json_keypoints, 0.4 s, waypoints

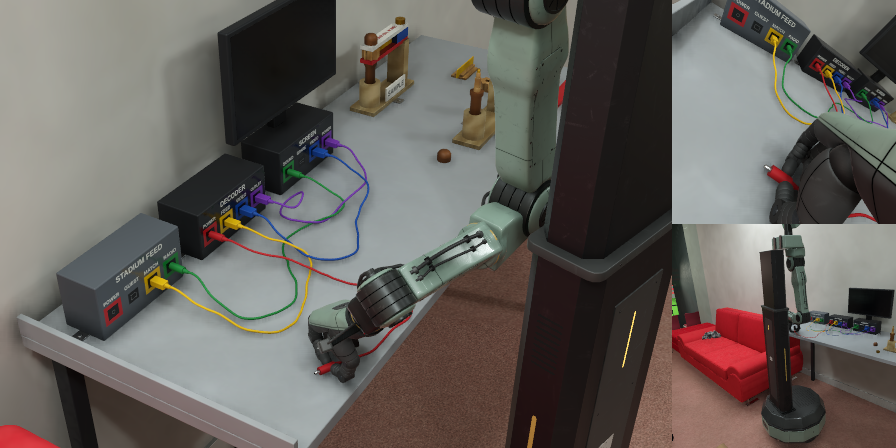R 199 247 -3, 0 0 -100, 97 -24 0, 0, tips 21 42 128, 25 68 129, 8 53 80, -13 49 71. Base. Camera -642 1056 1073, 60 -58 -56, -70 -72 0
{"arm": {"points": [198.5, 247.6, 116.6, 188.9, 249.5, -3.4, 208.3, 244.7, -3.4], "thumb": [21.1, 42.2, 127.5], "index": [24.6, 68.4, 129.3], "middle": [8.4, 53.0, 79.5], "ring": [-13.3, 49.3, 70.8]}, "base": [0.0, 0.0, 0.000]}

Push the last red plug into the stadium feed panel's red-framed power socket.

{"arm": {"points": [199.0, 246.0, 134.2, 189.0, 250.7, 14.3, 208.5, 245.3, 14.1], "thumb": [24.1, 55.2, 121.6], "index": [26.7, 56.7, 123.6], "middle": [8.4, 54.0, 75.9], "ring": [-13.3, 51.2, 68.1]}}
